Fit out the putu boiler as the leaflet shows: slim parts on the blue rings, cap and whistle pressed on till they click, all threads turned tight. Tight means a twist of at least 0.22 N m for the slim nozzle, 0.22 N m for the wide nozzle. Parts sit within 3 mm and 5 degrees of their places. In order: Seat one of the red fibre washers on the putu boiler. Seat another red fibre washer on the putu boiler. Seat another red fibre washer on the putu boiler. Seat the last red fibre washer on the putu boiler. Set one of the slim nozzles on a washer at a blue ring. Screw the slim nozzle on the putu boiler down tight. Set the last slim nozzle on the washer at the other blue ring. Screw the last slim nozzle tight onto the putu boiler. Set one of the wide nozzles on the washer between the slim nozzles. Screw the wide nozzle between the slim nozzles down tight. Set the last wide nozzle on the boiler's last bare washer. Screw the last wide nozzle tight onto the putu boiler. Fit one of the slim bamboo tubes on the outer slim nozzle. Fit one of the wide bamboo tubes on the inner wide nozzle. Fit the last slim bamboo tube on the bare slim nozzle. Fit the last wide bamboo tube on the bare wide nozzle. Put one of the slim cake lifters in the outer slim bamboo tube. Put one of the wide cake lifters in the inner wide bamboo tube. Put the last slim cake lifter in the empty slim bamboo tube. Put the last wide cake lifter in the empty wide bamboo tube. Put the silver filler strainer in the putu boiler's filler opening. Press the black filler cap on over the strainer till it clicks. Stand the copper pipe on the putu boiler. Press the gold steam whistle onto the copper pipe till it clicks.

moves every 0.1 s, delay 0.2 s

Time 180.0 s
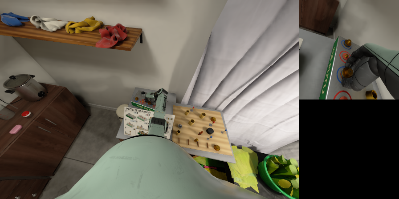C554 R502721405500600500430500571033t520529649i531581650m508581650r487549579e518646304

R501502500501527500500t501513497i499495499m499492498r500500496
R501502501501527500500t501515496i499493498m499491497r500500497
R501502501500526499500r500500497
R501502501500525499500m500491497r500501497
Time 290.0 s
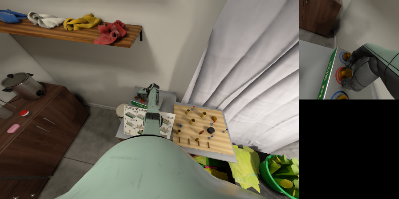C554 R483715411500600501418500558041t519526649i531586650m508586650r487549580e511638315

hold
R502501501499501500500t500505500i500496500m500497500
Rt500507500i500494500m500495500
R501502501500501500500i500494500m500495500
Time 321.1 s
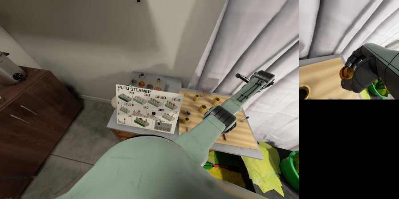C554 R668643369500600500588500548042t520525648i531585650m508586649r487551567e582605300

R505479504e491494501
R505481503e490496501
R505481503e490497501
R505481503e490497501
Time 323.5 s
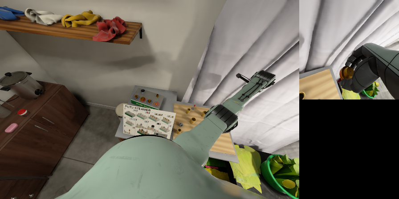C554 R669644369500600500588500548042t520525648i531585650m508586649r487551567e583602301

R504495503e487508500
R504500502e487514500
R504505502
hold
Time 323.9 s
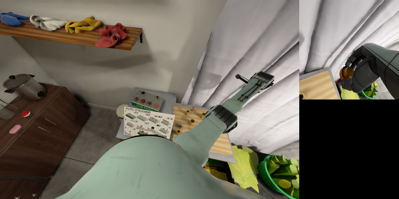C553 R670645370500600500588499548042t520525648i531585650m508586649r487551567e583603301

hold
hold
R498507505499498501500
R491507507500496500500
R482512509500493500500
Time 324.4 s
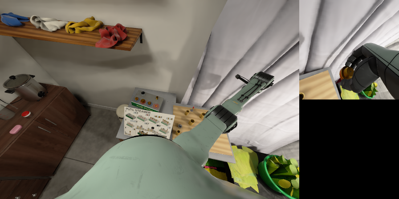C554 R669645369500600500588500548042t520525648i531585650m508586649r487551567e583604300

R474515511500491500500
R465520512500488501500
R458523513499486501500
R455524513499486501500
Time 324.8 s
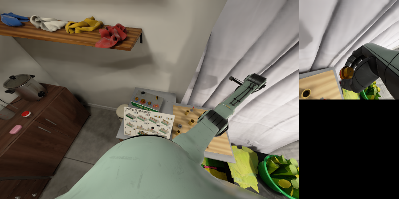C554 R658651372501600500582499558042t520525648i531585650m508586649r487551567e575617299

R455525513500486501500
R455525514500485501500
R455524513500485501500
R454524513500485501500
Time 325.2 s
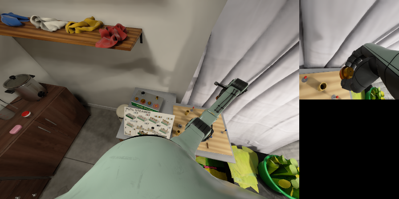C554 R639660377500600500569500572042t520525648i531585650m508586649r487551567e566629297

R454525512500485501500
R454525512500485501500
R454525512500485501500
R454525511500486501500
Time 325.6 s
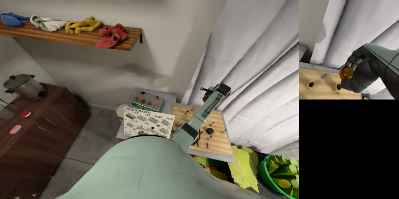C554 R615671382501600500548500587042t520525648i531585650m508586649r487551567e553642293

R454525511500486501500
R454525511500485501500
R454525511500485501500
R453525510500485501500
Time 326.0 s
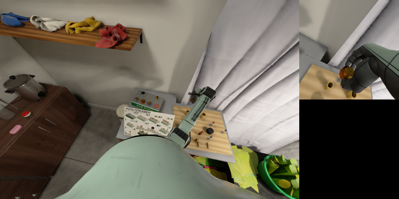C554 R596680386500600500531500595042t520525648i531585650m508586649r487551567e545647291

R453525509500486501500
R453524509500486500500
R454524509500485500500
R454525509500485501500
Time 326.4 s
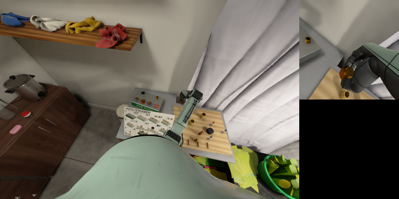C554 R574691390500600500508500600042t520525648i531585650m508586649r487551567e536652289

R453526509500485501500
R453525508500485501500
R453525508500486501500
R454525508500486501500
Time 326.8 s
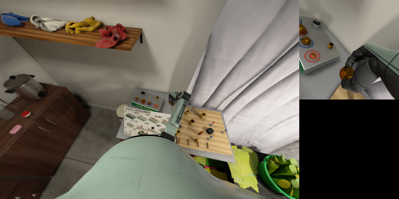C554 R550703394501600500482501598042t520525648i531585650m508586649r487551567e527654288

R455524507500486501500
R462521506501488500500
R469517505501490500500
R478512504500493501500
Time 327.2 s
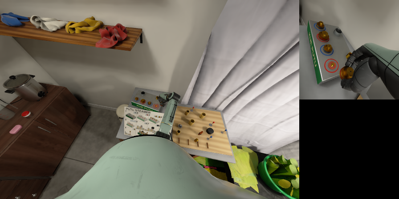C554 R529713396500600499461501592042t520525648i531585650m508586649r487551567e522655290

R487508503500495501500
R495505502
hold
hold
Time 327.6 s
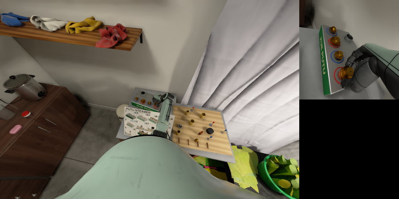C554 R520717397501600500452501588042t520525648i531585650m508586649r487551567e521654292

hold
R501505500
R500508500
R500509500
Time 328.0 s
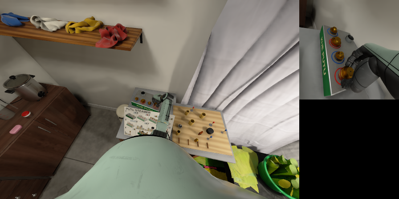C554 R519718398500600500452500588042t520525648i531585650m508586649r487551567e520654292

R501508501
R501507501
R501506501
hold
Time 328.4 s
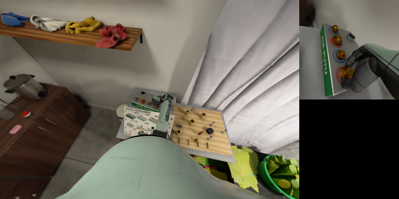C554 R519721398500600500452500588042t520525648i531585650m508586649r487551567e520654292

hold
R501504501500504501500
R501503500500510501500t502517497i499491498r500501500
R501503500500517500500t502516497
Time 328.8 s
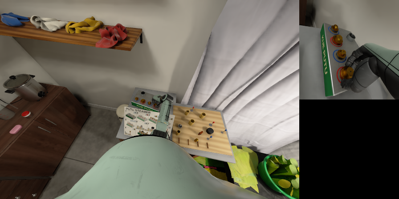C553 R519721398500600500455500589042t520525648i531584650m508586649r487551567e520654291

R501503501500523499500i499492498m500492498
R501503500500526500500m500493498
R501503500500526500500
R501503501500526500500
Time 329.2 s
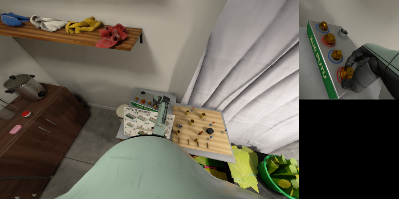C553 R519721398499600500485500599042t519525648i531585650m508586649r487552567e516658285

R501503500500526500500
R501503500500526499500
R501503500500526499500t502515498
R501502500500526500500
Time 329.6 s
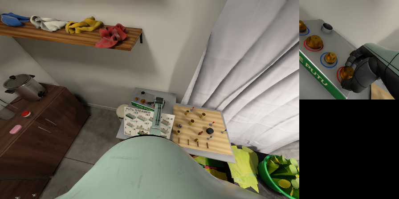C553 R519721398500600500525500597042t519525648i531585649m508586649r487552567e512659283

R501502500500527500500
R501503501500528500500
R501503500499529500500
R501502500499531499500
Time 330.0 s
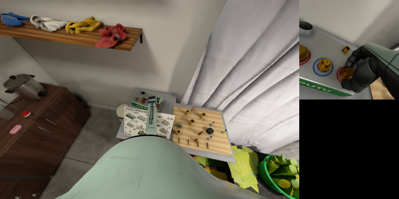C553 R519721398499600501562500579042t519525649i531585649m508586649r487552567e508658286

R501502500499533499500
R501502500500535500500
R501502500500537500500
R501502500499532499500
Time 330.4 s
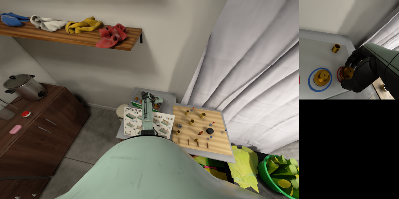C554 R519721398499600501592500539042t519525649i531585649m508586649r487552567e504652297

R501502500499526499500
R501502500499523500500
R501502500499520500500t503514497
R501502500499511500500
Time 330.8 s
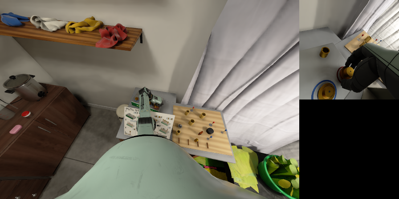C553 R520721398500600501600500497042t519525649i531585649m508586649r487552567e501641312

hold
hold
Rt502509499i499495499m500495499
R500502501500499500500t500502500i500499500m500499500
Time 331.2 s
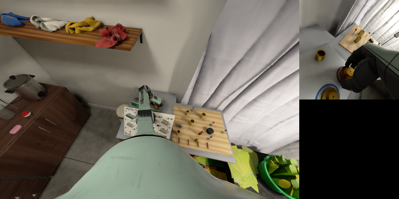C553 R519721398500600500599500487042t520525648i531585650m508586649r487552567e501636317

R500502501500498500500t499500500i500501500m500501500
R500502501500498500500t499499500
R500502501500498500500m500501500
R500501501500498501500t500499500i500501500m500501500
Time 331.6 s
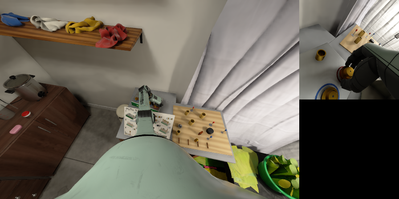C553 R519721398501600500599499489045t520524649i531587650m508588650r487552567e500637316

R500499501500496501500t500496500i500503500m500503500
R501496501500493500500t500497500i500503500m500503500
R501494500500488500500m500503500
R501495499500482500500t500499500m500501500r500499501
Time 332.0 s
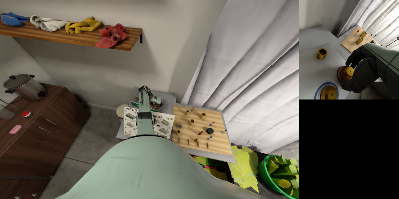C554 R519720398500600500600500496050t520521649i531590650m508591650r487552567e501640313

R502498499500474500500i500501500r500498506
R502501500500468500500
R501502500500466500500r500499506
R501502500501466500500r500499506
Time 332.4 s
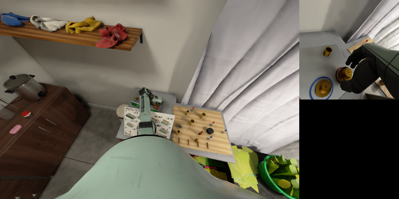C553 R519718398500600500594500533052t519520649i531591650m508592650r487550572e503651299

R501502499501467501500r500499506
R501502499500469501500
R502502500500471500500
R502502501501472501500r500500501
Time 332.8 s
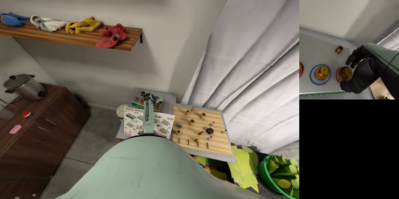C553 R519718398500600500566500575052t519520649i531591650m508592650r487548579e507658287

R502502501501472501500
R502502500500473501500
R502501500500474501500
R502502500500474501500
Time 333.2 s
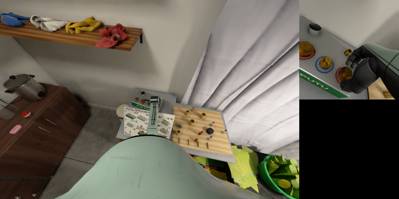C554 R519718398501600500528500596052t520520649i531591650m508592650r487548580e511659282

R502502500500474501500
R501502501500474501500
R501502501500474501500
R502503500499473501500
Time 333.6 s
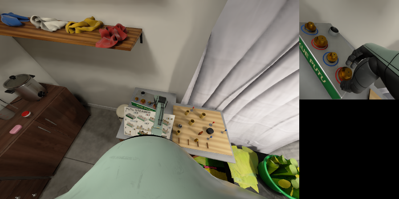C554 R519718397501600501493499600052t520520649i531591650m508592650r487548580e514659283

R502502501499472501500
R502502501499471501500
R502502501499470500500
R502502501499469500500
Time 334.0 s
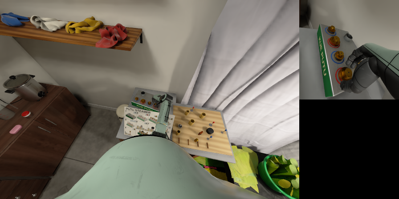C554 R519718397500600501447500585052t520520649i531591650m508592650r487548580e521654292

R502502501499468501500
R501502501499474501500
R502502502499487501500
hold
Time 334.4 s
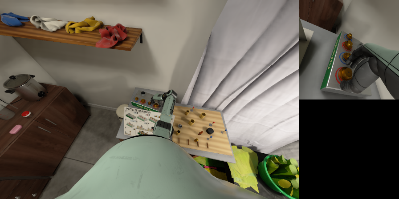C554 R519718397500600501418500557052t520520649i531591650m508592650r487548580e526646303

R501501500
R501501501500500500500
hold
hold
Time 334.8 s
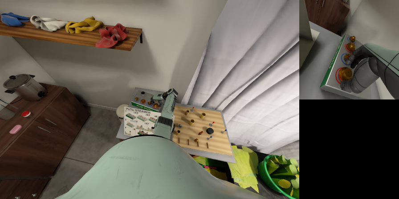C553 R519718397500600500414500551052t520520649i531591650m508592650r487548580e528642307

hold
hold
hold
R501503502
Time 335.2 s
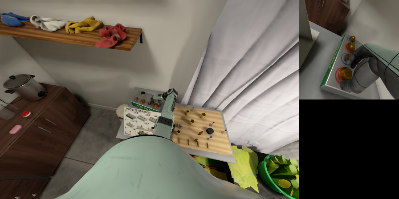C554 R519718397500600500414500551052t520520649i531591650m508592650r487548580e528642307

hold
hold
hold
R502502501t500501500i500499500m500499500
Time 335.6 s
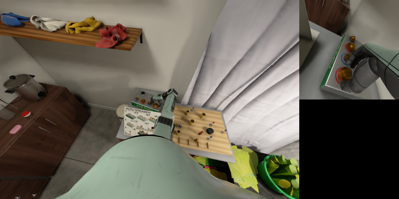C554 R519718398500600500414500551052t520520649i531591650m508592650r487548580e528642308

R502502501500501500500t500505500i500495500m500495500
hold
Ri500495500m500495500
R502503501499501500500t500504500i500495500m500495500
R502502501499502500500m500495500
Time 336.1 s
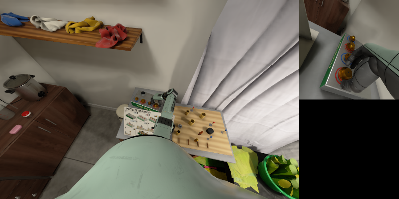C554 R519718398500600500414500552044t520524649i531587650m508588650r487548580e528642307

R501502502500502500500t500504500i500495500m500495500
Rt500504500i500496500m500495500
R502502501500502500500t500504500i500496500m501500500
R502503501500503500500t500504500i500495500m500501500
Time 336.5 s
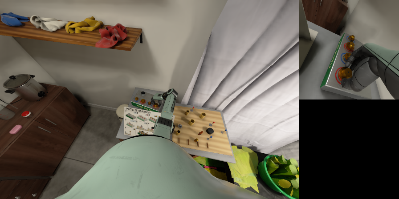C554 R519718398500600500416500554035t520528649i531582650m508583650r487548580e527643307

R502503501500505500500t500504500
R502502501500509500500t500504500i499500500
R502502501500518500500t500503499i499498499m500497499
R501502501500527500500t501508498i498495498m500494498r500500497
